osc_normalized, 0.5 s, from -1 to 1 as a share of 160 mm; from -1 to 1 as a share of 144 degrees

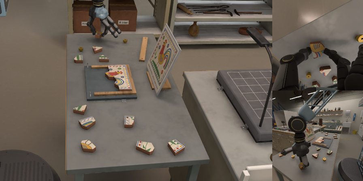R 591 666 54, 3 -2 -100, 86 -51 3, 36, tips 0 -31 176, 30 126 155, 0 29 179, -30 126 155. Base. Camera 350 -1277 1013, 21 79 -58, 98 -21 7

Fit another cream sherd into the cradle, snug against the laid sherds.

[-0.028, -0.615, 0.213, 0.001, -0.002, 0.089, 0.72, 0.000, 0.000, 0.000, 0.000, 0.000, 0.000, 0.000, 0.000, 0.000, 0.000, 0.000, 0.000, 0.000, 0.000, 0.000]
